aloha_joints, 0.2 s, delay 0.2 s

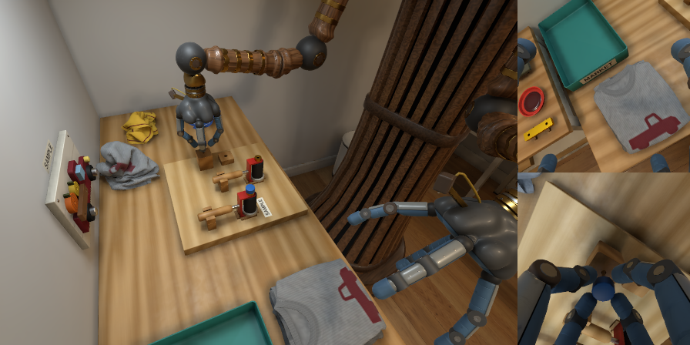R joints 27 12 -18 91 4 -101 -161, 617 -350 137, 1 0 -100, -89 45 -1, 32, tips 0 -25 179, 26 0 179, 0 27 179, -26 0 179. L joints 26 -7 0 120 32 -84 65, 603 325 276, 62 -29 -73, -16 -96 24, 195, tips 0 110 179, 110 0 179, 0 -110 179, -110 0 179. Torso joints 607. Base. Camera 923 337 699, -46 -56 -69, -79 61 3
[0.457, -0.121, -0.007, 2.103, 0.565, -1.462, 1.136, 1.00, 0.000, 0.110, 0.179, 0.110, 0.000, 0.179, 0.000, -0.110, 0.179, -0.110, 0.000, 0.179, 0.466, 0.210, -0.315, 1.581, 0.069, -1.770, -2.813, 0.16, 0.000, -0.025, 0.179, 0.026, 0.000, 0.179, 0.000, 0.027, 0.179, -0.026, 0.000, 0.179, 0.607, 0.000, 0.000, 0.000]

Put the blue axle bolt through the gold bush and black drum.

[0.457, -0.121, -0.007, 2.103, 0.565, -1.462, 1.136, 1.00, 0.000, 0.110, 0.179, 0.110, 0.000, 0.179, 0.000, -0.110, 0.179, -0.110, 0.000, 0.179, 0.466, 0.211, -0.315, 1.581, 0.070, -1.770, -2.813, 0.05, 0.000, -0.015, 0.176, 0.016, 0.000, 0.176, 0.000, 0.015, 0.175, -0.014, 0.000, 0.175, 0.607, 0.000, 0.000, 0.000]
